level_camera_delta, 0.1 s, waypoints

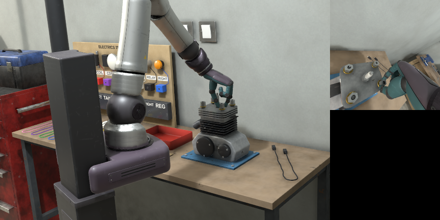R 174 430 1619, -1 100 -1, 100 1 3, 4, tips 15 32 124, 16 59 125, 7 43 67, -10 40 60, -21 40 55. Base. Camera 1451, -2 26 97, 100 7 0

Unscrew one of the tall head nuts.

R499499500501457500496t502513496i502488496m500500499r500500499l500501499 B500501500
